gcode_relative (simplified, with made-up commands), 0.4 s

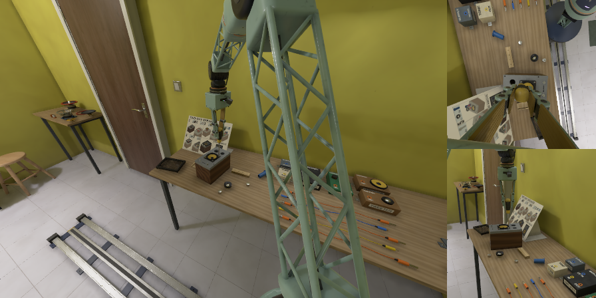R 819 -127 316, 0 0 -100, -39 92 0, 30. Base. Head -24 32. Camera 62 174 722, 77 -34 -54, -40 -92 0

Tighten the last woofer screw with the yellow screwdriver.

G91 G1 X2.5 Y-1.5 Z-0.4 A0.0 B0.0 C34.5 S22.1
